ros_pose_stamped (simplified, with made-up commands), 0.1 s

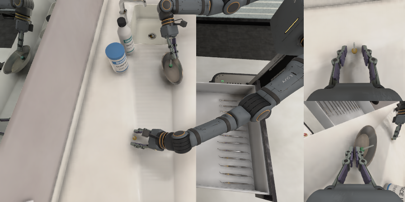R 600 112 896, -28 76 -59, 62 61 49, 5. L 745 536 866, 80 -10 -60, -13 -99 0, 44. Camera 630 663 1653, 8 -36 -93, -99 -9 -5
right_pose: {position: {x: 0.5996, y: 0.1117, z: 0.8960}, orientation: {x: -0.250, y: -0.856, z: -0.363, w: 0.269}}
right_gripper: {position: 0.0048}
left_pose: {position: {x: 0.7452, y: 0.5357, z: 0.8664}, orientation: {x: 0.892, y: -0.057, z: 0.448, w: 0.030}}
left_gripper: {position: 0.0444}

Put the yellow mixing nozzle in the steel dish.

right_pose: {position: {x: 0.5997, y: 0.1117, z: 0.8961}, orientation: {x: -0.250, y: -0.856, z: -0.364, w: 0.270}}
right_gripper: {position: 0.0005}
left_pose: {position: {x: 0.7496, y: 0.5348, z: 0.8595}, orientation: {x: 0.891, y: -0.059, z: 0.450, w: 0.026}}
